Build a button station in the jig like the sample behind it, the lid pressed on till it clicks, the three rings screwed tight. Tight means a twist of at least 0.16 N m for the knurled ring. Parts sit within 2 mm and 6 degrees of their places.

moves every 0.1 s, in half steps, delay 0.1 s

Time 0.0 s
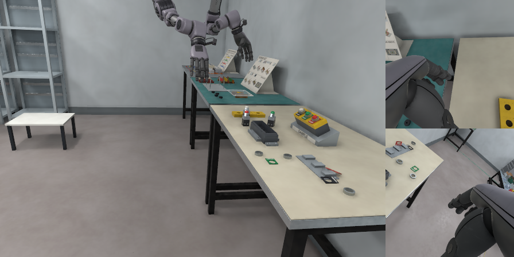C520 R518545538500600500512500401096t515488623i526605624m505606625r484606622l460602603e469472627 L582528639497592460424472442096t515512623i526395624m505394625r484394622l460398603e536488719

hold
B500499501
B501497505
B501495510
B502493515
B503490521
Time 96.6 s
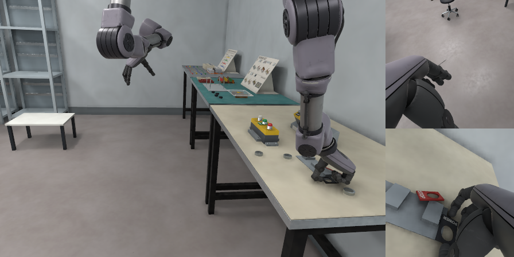C520 R617606425499599513600501497026t516518608i523574609m505543574r489540566l473538560e563492386 L448550550523592533595472512096t515512623i526395624m505394625r484394622l460398603e448510457

Rt500503500i500500501
Ri500498500m500500499r500500499l500500499
R500502500t500503499i500497499m500500497r500500497l500500497
hold
Rt500504499i499496499m500500497r500500497
Rm500500497r500500497l500500498
R500502500m500500497l500500498
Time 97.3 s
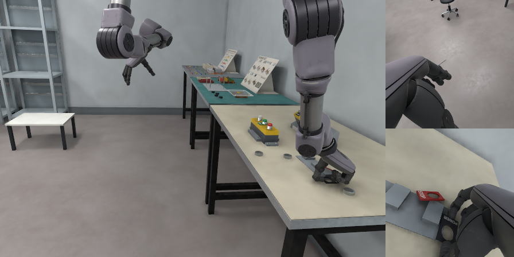C520 R617606425499599513600501497023t515520608i523573609m505544571r489540563l473538557e563492386 L448550550523592533595472512096t515512623i526395624m505394625r484394622l460398603e448510457

Rm500500497r500500497l500500498
Rm500500497r500501498l500500498
hold
hold
Rm500501499r500501499l500501499
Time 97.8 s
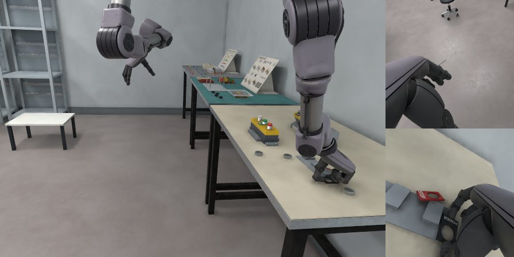C520 R617606425499599513600501497023t515520608i523572609m505544566r488541559l473538553e563493386 L448550550523592533595472512096t515512623i526395624m505394625r484394622l460398603e448510457

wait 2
R500492500
R499482503
R496466512
R493450526t501505500i500495499m500500499r500500499l500501499
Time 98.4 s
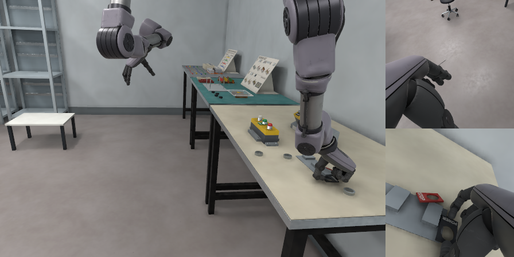C520 R617604426499599513600501497023t515521608i523572609m505545565r488542558l473539553e562490383 L448550550523592533595472512096t515512623i526395624m505394625r484394622l460398603e448510457

R484440553497500499500
R475442577
R471444592496500498500
R473444595496496498500
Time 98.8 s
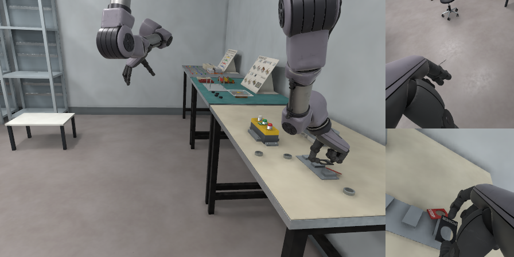C520 R613591438499599511600501497022t515521609i523572610m505545565r488542557l472539552e555490383 L448550550523592533595472512096t515512623i526395624m505394625r484394622l460398603e448510457

R473452593496474498500
R476464586497450495500
R479474575497436495500
R481480571498430494500
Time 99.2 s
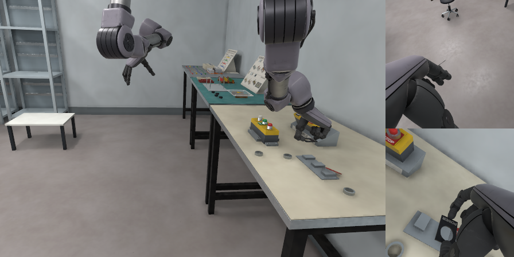C520 R607582457500600508598498522022t515521609i523572610m505545564r488542557l472539552e549493387 L448550550523592533595472512096t515512623i526395624m505394625r484394622l460398603e448510457

R482486566500430496500
R482490561500428496500
R483492558500428496500
R485496555498430497500
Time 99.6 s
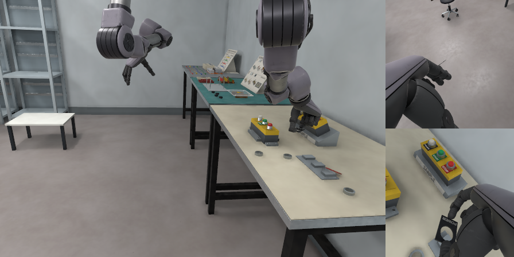C520 R604579469500600506578496563022t515521609i523572610m505545564r488542557l472539552e550495388 L448550550523592533595472512096t515512623i526395624m505394625r484394622l460398603e448510457

R487498554498430497500
R485500552498428497500
R485500552498428497500
R485500552499430498500
